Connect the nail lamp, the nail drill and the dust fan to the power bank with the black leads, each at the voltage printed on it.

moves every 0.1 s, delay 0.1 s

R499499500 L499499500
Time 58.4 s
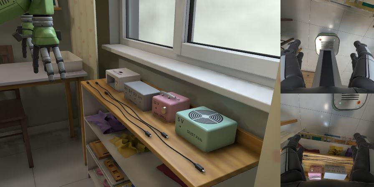C519 R427546445500600500436500577126t518426647i518574647m482574647r482426647e356507424 L385546514500600500564500423126t518574647i518426647m482426647r482574647e313509503

B502499499
B509495497
B519489493
B528483490
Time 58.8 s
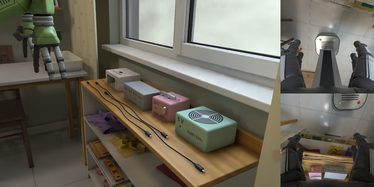C519 R427546444500600500436500577126t518426647i518574647m482574647r482426647e357507424 L386546514500600500564500423126t518574647i518426647m482426647r482574647e315509504

B536479486
B544474483
B550470481
B554467480
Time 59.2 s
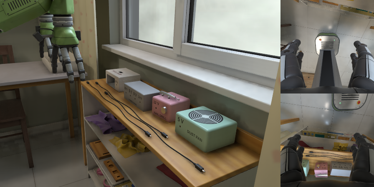C519 R443546443500600500439500579126t518426647i518574647m482574647r482426647e372507425 L404546514500600500561500421126t518574647i518426647m482426647r482574647e333509506

L500500499 B557466479
R499500499 B559465478
B559465477
B558465478
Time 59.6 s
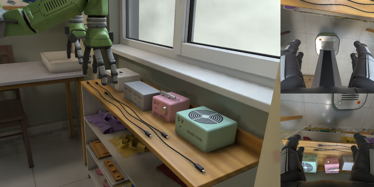C519 R473546438500600500445500583126t518426647i518574647m482574647r482426647e397507425 L439546511500600500555500417126t518574647i518426647m482426647r482574647e362509508

B554467479
B550470481
B544474483
B537479487
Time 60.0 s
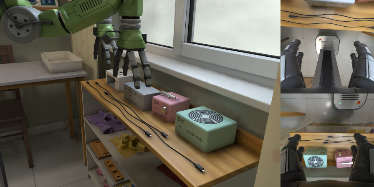C519 R498547432500600500450500586126t518426647i518574647m482574647r482426647e421507424 L468547507499600500550500414126t518574647i518426647m482426647r482574647e392509509

B529484490
B520489493
B510494496
hold
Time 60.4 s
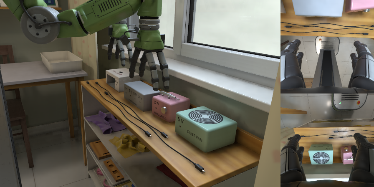C519 R509547430500600500452500588126t518426647i518574647m482574647r482426647e434507423 L481547505499600500548500412126t518574647i518426647m482426647r482574647e407509509

hold
hold
hold
hold
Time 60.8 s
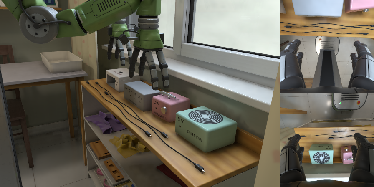C519 R508546429500600500452500588126t518426647i518574647m482574647r482426647e435507423 L481546505500600500548500412126t518574647i518426647m482426647r482574647e408509509

hold
hold
hold
hold
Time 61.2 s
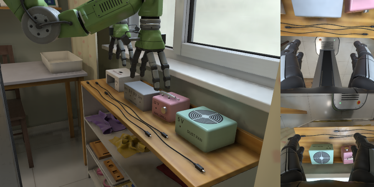C519 R509547429500600500452500588126t518426647i518574647m482574647r482426647e436507423 L482546505500600500548500412126t518574647i518426647m482426647r482574647e409509509

hold
hold
hold
hold
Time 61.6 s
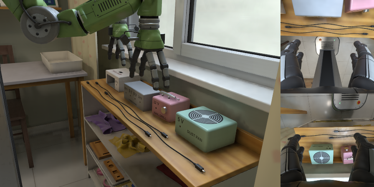C519 R509546429500600500452500588126t518426647i518574647m482574647r482426647e436507423 L481546505500600500548500412126t518574647i518426647m482426647r482574647e409509509

hold
hold
hold
hold
hold
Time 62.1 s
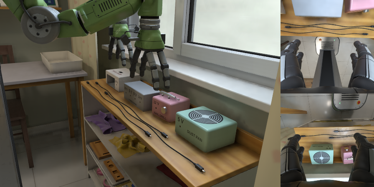C519 R509546429500600500452500588126t518426647i518574647m482574647r482426647e436507423 L482546505500600500548500412126t518574647i518426647m482426647r482574647e409509509

hold
hold
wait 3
R498507505500503500500t500501500i500499500m500499500r500501500 L493501509500499500500t500499500i500501500m500501500r500499500
R498516511500506500500t500507500i500494500m500494500r500506500e496502499 L487504519500496500500t500493500i500507500m500507500r500493500e486498504
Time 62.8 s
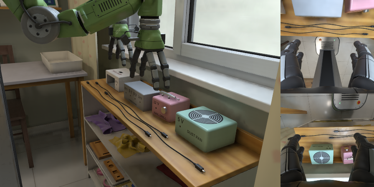C519 R509546429500600500452500588126t518426647i518574647m482574647r482426647e436507423 L482546505500600500548500412126t518574647i518426647m482426647r482574647e409509509

R498524514500513500500t500512500i500488500m500488500r500512500 L481509531500484500500t500488500i500512500m500512500r500488500e480500505
R498526514500519499500t500511500i500489500m500489500r500511500 L477513537500471500500t500489500i500511500m500511500r500489500e477503504
R497527513500523499500t500509499i500489499m500489499r500511499e497506499 L477516538500462500500t500491500i500511500m500511500r500489500e479510503
R498524511500524499500t500506500i500489500m500489500r500511500 L479515534501460500500t500494500i500511500m500511500r500489500
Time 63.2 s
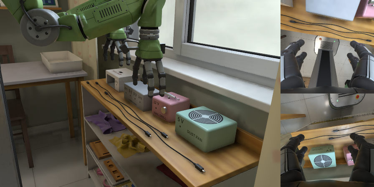C519 R509554433499600500464500593113t518436647i518565647m482565647r482435647e435509422 L476549514500600500560500420113t518565647i518435647m482435647r482565647e402509510

R498523510500524500500t500505500i500489500m500489500r500511500 L482515530501460500500t500495500i500511500m500511500r500489500
R499523509500524500500t500505500i500488500m500488500r500512500 L483514528501460500500t500495500i500511500m500511500r500489500
R499521508501524499500t500507500i500489497m500489497r500511497 L484514526501460500500t500493500i500511497m500511497r500489497
R498521508501524499500t500508500i500489492m500489492r500511492 L485513525501460501500t500492500i500511493m500511493r500489493
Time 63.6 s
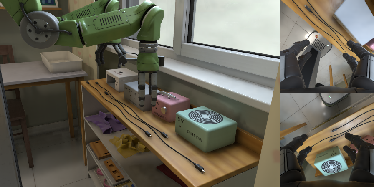C519 R508565439499600499501501600089t518445647i518550647m482550647r482450647e434510422 L468556529500600499596499472090t518555647i518450647m482450647r482550647e396514511

R498520508500524499500t500509500i500487486m500487486r500513486 L485513523500460501500t500492499i500512487m500512487r500488487
R499520508500524499500t500509497i500488487m500488487r500512487 L486513522500460500500t500492497i500512487m500512487r500488487
R499520508500524499500t500509493i500489491m500489491r500511491 L486513522501461500500t500491494i500511491m500511491r500489491
R499520508500523500500t500509490i500490497m500490497r500510497 L486512522501461500500t500491491i500511496m500511496r500489496
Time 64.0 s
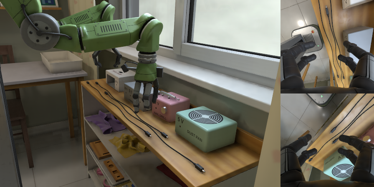C519 R508574442500600500535500594061t518456646i518533634m482533634r482467634e434511422 L462562539500600499596500528063t518545646i518466635m482466635r482534635e393517510

R498522508500523500500t500511487i500490499m500490499r500510499 L487512521501460500500t500489487i500510498m500510498r500490498
R499522508501524499500t500511491i500495500m500495500r500505500 L487512521501460500500t500489489i500506499m500506499r500494499
R498524509501524499500t500508495i500495500m500495500r500505500 L487511521500460501500t500491494i500506500m500506500r500494500
R498525510500524499500t500506498i500496500m500496500r500504500 L486512521500460501500t500494498i500505500m500505500r500495500
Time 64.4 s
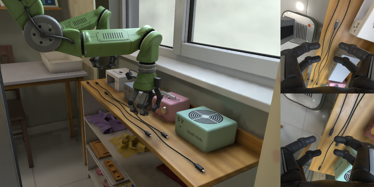C519 R508583445500600499564501577036t518469632i518522631m482522631r482478631e435512422 L457567548500600500566500575038t518531632i518477631m482477631r482523631e392519510

R499528511500522500500t500505499 L487512520501460500500t500495500
R499529512500519500500t500506500 L488512520501460500500t500495500i500502500m500502500r500498500
R498527511501512499500t500503500i500498499m500498499r500502499 L488511520501460500500t500493500
R498522509501505499500t500507497i500490495m500490495r500510495 L487512521500460500500
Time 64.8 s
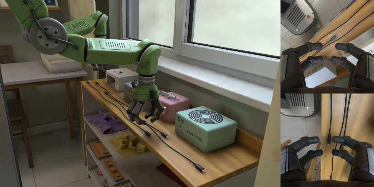C519 R508593449499600499583501556027t518476631i518519631m482519631r482481631e439514423 L452571556500600500522500598027t518525631i518482631m482482631r482518631e392521510

R499512505t500504500i500499500m500499500r500501500 L487512520500460500500t500499499i500503499m500503499r500497499
R499503502t500504498i500496498m500496498r500504498 L486512521500460500500t500497498i500507497m500507497r500493497
Rt500500501i500505502m500505502r500495502 L487512521501460500500t500499500i500499500m500499500r500501500
L486513521501460501500
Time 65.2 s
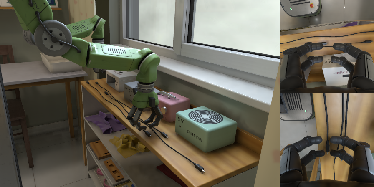C519 R508601453500600500587500549015t518482630i518514629m482514629r482486629e440515424 L447577566500600499459501591019t518519630i518485630m482485630r482515630e393522512

Ri500504502m500504502r500496502 L487513521501460501500
L486513523501460500500
L485513524500460500500
L485513525500460500500
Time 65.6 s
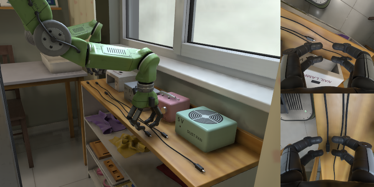C519 R508601453500600500587500549019t518482630i518517630m482517630r482483630e440515424 L442582574500600500420500561020t518518630i518482630m482482630r482518630e395522514

L484515526501460500500
L483516526501460500500
L482517530501459500500
L480519533501461500500
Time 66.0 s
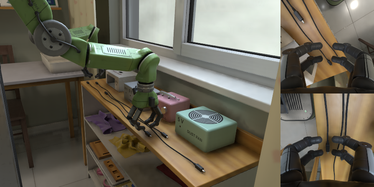C519 R508601453500600500587500549020t518482630i518518631m482518631r482482630e440515423 L436589586500600499400500501021t518518630i518482631m482482631r482518631e397522520

L477521537501468500500
L476521539500476500500
L480516533501487500500
L485510524501495501500
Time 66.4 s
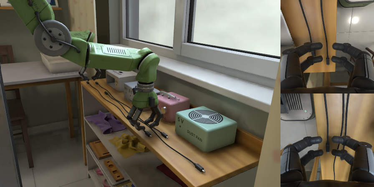C519 R508601453500600500587500549020t518482630i518518631m482518631r482482631e440515423 L428597599500600499409500459021t518518630i518482631m482482631r482518631e399521531

L492504511
hold
hold
hold
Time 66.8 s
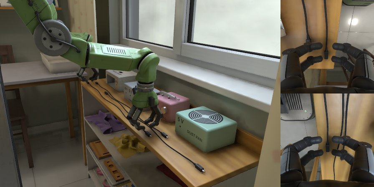C519 R508601453500600500587500549020t518482630i518518631m482518631r482482631e440515423 L423601607500600499412499452021t518518630i518482631m482482631r482518631e400519537

L500499500
hold
R500504500500501500500 L499501500500503499500
R501511500 L498504500500507499500
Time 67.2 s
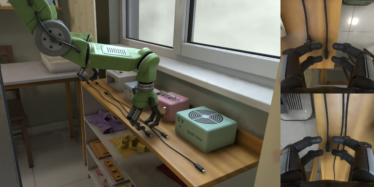C519 R508601453500600500587500549020t518482630i518518631m482518631r482482630e440515423 L423601608500600500412499452021t518518630i518482631m482482631r482518631e400519537

R500516499500501500500 L498507501500510500500
R500516498 L498510501500511500500
R500512499 L498512501500509500500
L499512500
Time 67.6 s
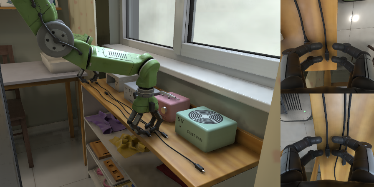C519 R508606453500600500588500548020t518482630i518518631m482518631r482482631e442516424 L423604608500600499407500463021t518518630i518482631m482482631r482518631e400519538

L500509499
Rt500500501
Ri500501501m500501501
Lm500500501r500500501
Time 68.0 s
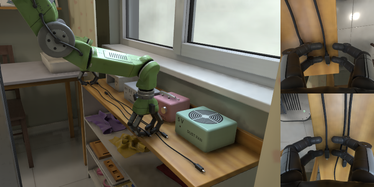C519 R508607453500600500588500548019t518482630i518517630m482517630r482482630e442516425 L423607609500600500406500467020t518518630i518482630m482482630r482518630e401518540

Rt500505501i500496501m500496501r500504501 Lt500495500i500505500m500504500r500496500
R499502499
Ri500495500m500495500r500505500 Lm500505500r500495500
Rt500503500i500495500m500495500r500505500 Lt500497501i500504501m500504501r500496501
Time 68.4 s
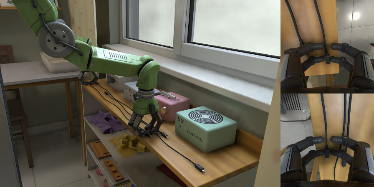C519 R508607453500600500588500548012t518486631i518514631m482514631r482485631e442516425 L423607609500600500406500467012t518514630i518486630m482485630r482515630e401518540

Rt500503500i500495500m500495500r500505500 Li500504501m500504501r500496501
Ri500495500m500501500r500499500 Lt500497501i500504501m500504501r500499501
Rt500503500i500495500m500501500r500499500 Lt500497500i500505500m500499500r500501500
Rt500504500i500495500 L499502498t500496500i500505500
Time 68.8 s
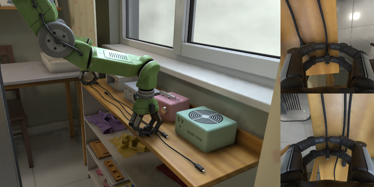C519 R508607453500600500588500548003t518490630i518509630m482513630r482487630e442516425 L423607609500600500406500467005t518511631i518490631m482488631r482513631e401518540

Ri500495500 Lt500496500i500505500
Rt500504500i500495500 Lt500496500i500505500
Rt500504500i500495500 Lt500496500i500505500
Rt500503498i500494497m500494498r500505498 Lt500498499i500501499
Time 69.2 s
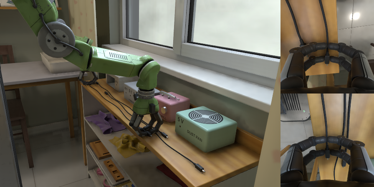C519 R508607453500600500588500548000t518491631i518507631m482513631r482486631e442516425 L423607609500600500406500467000t518508631i518492631m482486631r482514630e401518540

Rt500509493i500485489m500485491r500515491 Lt500495496i500510494m500509496r500491496
Rt500515489i500477482m500477485r500523485 Lt500489491i500519487m500518489r500482489
Rt500516488i500476481m500477483r500523483 Lt500484488i500525481m500524483r500476483
Rt500515489i500477482m500477484r500523484 Lt500485489r500478484
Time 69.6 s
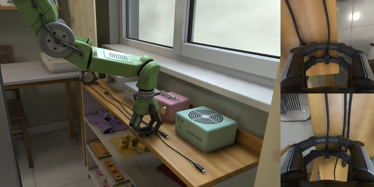C519 R508607453500600500588500548000t518493630i518506630m482511630r482488630e442516425 L423607609500600499406500467000t518507630i518494630m482489629r482512629e401518540

Li500522484m500523485
Ri500477483
Lr500477485
Li500522483
hold
Lm500523484
hold
hold
hold
hold
hold
hold
hold
hold
Rt500514490
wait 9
R498494501 L498493494500500500500
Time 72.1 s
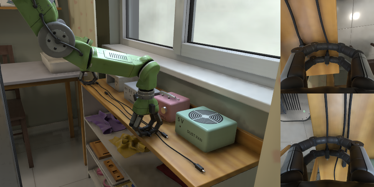C519 R508607453500600500588500548000t518494629i518505630m482511629r482488630e442516424 L423607609500600500406500467000t518506629i518496629m482489629r482512629e401518540

R497487504500498500500 L497486487500501500500
R498482511500489500500 L497482472500505500500t500485489r500477484
R497482515500480500500r500524484 L498482456500509500500
R498483515501474499500 L502484447500515500500
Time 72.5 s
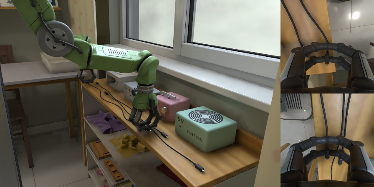C519 R508602456500600500583500556000t518493629i518505630m482511630r482488630e441516424 L422602601500600500404500471000t518506630i518496629m482489630r482512630e399520533

R498484513501471499500 L506485445500519500500
R498485513501470500500 L509486444500523500500
R499486513501470500500 L512487444500526500500
R499488512501470500500 L514489445500528500500
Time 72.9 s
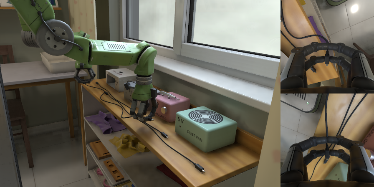C519 R507596462501600501554498584000t518494629i518505630m482511630r482488630e441515424 L424596579500600501400500498000t518506629i518495629m482489630r482512630e392523512

R498489512501470500500 L516491445500529500500
R498489512501471500500 L518492446500529499500
R498489513501471500500 L520493446500530499500
R497491514501471501500 L523495447499530499500
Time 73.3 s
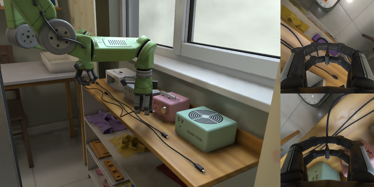C519 R507591467501600503514497599000t518494629i518505630m482511630r482488630e442514425 L431592558500600502407499538000t518506629i518495629m482489630r482512630e383522499

R498493515501470501500 L526498448499529499500
R498497517501470500500 L531501452499528499500
R498503518501470500500 L535504456499526499500
R498512516501471501500t500514490 L542508465499523499500
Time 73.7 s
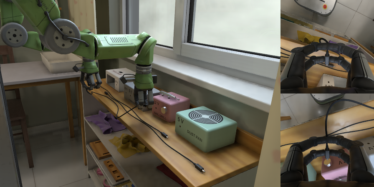C519 R506589473499600504477496597000t518494629i518505630m482511630r482488630e444514427 L441592539501600502427499568000t518506629i518496629m482489630r482512630e374521500

R499519513501473501500 L547512475499520499500
R501522510501482500500i500478483 L551513491499515499500
R503519508501491500500 L549512504499510499500
R503511504 L540508511
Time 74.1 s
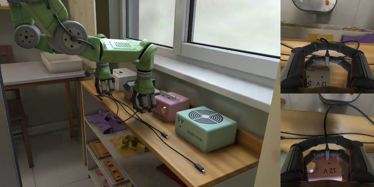C519 R506596479497600504444495583000t518494629i518504630m482511630r482488630e448516431 L459596529501600502448499586000t518506629i518496629m482489630r482512630e385523508

R501504501 L526504510500502499500
L512501506
hold
L499499500500500499500
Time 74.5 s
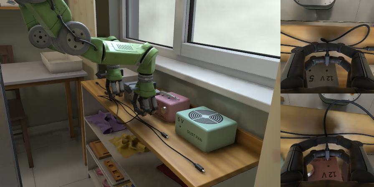C519 R507599480497600504442495581000t518494629i518504630m482511630r482488630e450516432 L471599533502600502452499588000t518506629i518496629m482489630r482512630e397523511

hold
hold
hold
hold
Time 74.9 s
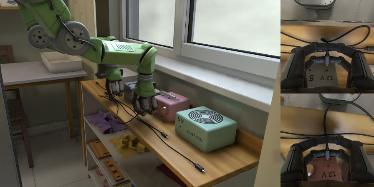C519 R506599480497600504442495581000t518494629i518504630m482511630r482488630e450516432 L471599533502600502452500588000t518506629i518496629m482489630r482512630e397523511

hold
hold
hold
hold
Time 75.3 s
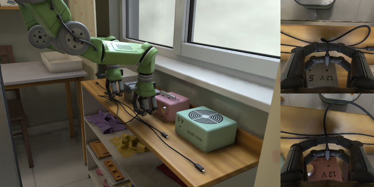C519 R507599480497600504442495581000t518494629i518504630m482511630r482488630e450516432 L471599533502600502452500588000t518506629i518496629m482489630r482512630e397523511

hold
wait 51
R500499500500499499500
R502499501498497497500
R504499503496495496500
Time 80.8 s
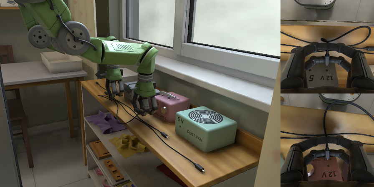C519 R507599480497600504442495581000t518494629i518504630m482511630r482488630e450516432 L471599533502600502452500588000t518506630i518496629m482489630r482512630e397523511

R506498505497496497500
R507499506
R508499506
R507500506
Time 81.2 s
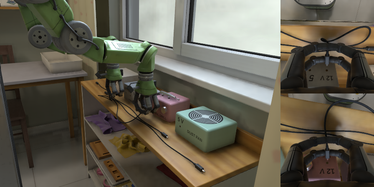C519 R509599482501600501438500578000t518494629i518504630m482511630r482488630e452516434 L471599533502600502452500588000t518506630i518496629m482489630r482512630e397523511

R507499506
R507499505
R507498507500501500500
R507498509500503500500
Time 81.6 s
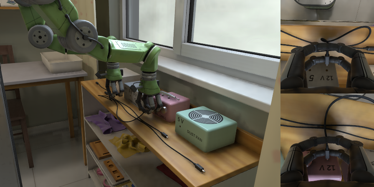C519 R512599484500600500438500578000t518494629i518504630m482511630r482488630e455515436 L471599533502600502452500588000t518506630i518496629m482489630r482512630e397523511

R507497513501506499500
R505498515500508499500 L500500500
R505498516500508500500
R505497516501507500500
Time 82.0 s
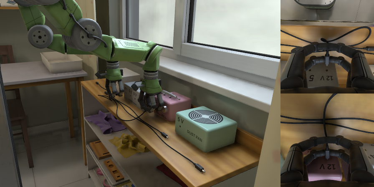C519 R514599487501600500442500582000t518494629i518504630m482511630r482488630e458514440 L471599533502600502452500588000t518506630i518496629m482489630r482512630e397523511

R507495515501505500500
R509494513
R508496511
R507498509t500514490m500477483
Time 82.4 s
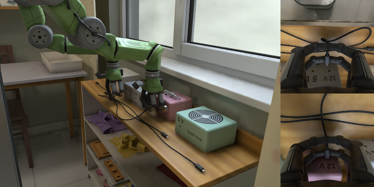C519 R516599491500600500449500586000t518494629i518504630m482511630r482488630e461513442 L471599533502600502452500588000t518506630i518496629m482489630r482512630e397523511

hold
hold
hold
hold
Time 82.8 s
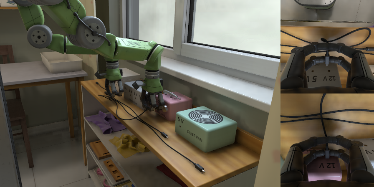C519 R516599491501600501450500587000t518494629i518504630m482511630r482488630e461513442 L471599533502600502452500588000t518506630i518496629m482489630r482512630e397523511

hold
hold
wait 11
R502498504
R499499500
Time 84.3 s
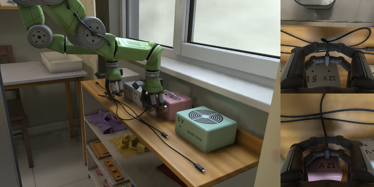C519 R516599491501600501450500587000t518494629i518504630m482511630r482488630e460513442 L471599533502600502452500588000t518506630i518496629m482489630r482512630e397523511

R498499499t500508493i500485488m500483488r500518488
Rt500498499i500500497m500495496r500506496
Rt500490502i500511501m500504500r500497500
Rt500489502i500513501m500506500r500495500
